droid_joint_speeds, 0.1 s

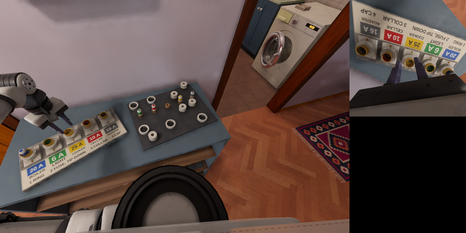R joints -97 97 92 92 83 88 123, 583 432 927, 0 0 -100, -89 45 1, 33. Torso joints 636. Base. Camera 244 -5 1418, 60 -4 -80, -6 -100 0

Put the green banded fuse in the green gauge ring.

[0.22, 0.03, -0.01, 0.38, -0.02, -0.04, -0.60, 0.70, 0.000, 0.000, 0.000, 0.00]
